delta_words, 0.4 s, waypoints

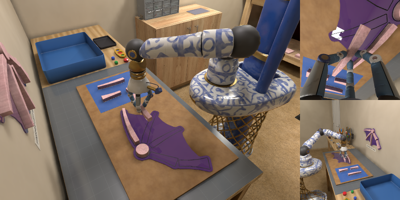R -60 544 604, -2 100 -1, -90 -2 -44, 23, tips 0 -17 146, 17 12 148, -18 11 148. Camera 624, -2 65 76, 100 4 0

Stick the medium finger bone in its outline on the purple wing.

R right 28 down 10 near 50 cw 36 close 14t500507497i498497499m504494498
